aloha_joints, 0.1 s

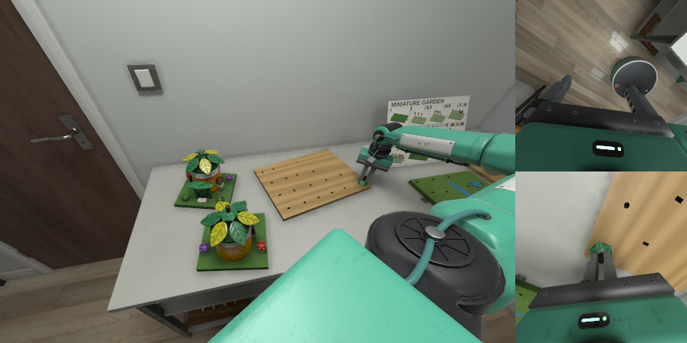R joints 77 109 -97 93 -86 70 54, 291 -756 45, 0 0 -100, 94 33 0, 11. L joints 30 114 -18 121 115 -92 21, 359 501 314, 0 0 -100, 0 -100 0, 110. Torso joints 597. Base. Head -38 42. Camera 118 -52 595, 58 -46 -67, -61 -79 0
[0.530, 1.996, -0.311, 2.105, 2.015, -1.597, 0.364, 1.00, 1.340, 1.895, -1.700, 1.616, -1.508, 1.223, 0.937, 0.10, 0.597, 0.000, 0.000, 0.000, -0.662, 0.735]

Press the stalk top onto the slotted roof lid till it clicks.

[0.532, 1.996, -0.313, 2.106, 2.016, -1.597, 0.363, 1.00, 1.339, 1.906, -1.660, 1.639, -1.512, 1.260, 0.952, 0.00, 0.597, 0.000, 0.000, 0.000, -0.662, 0.735]
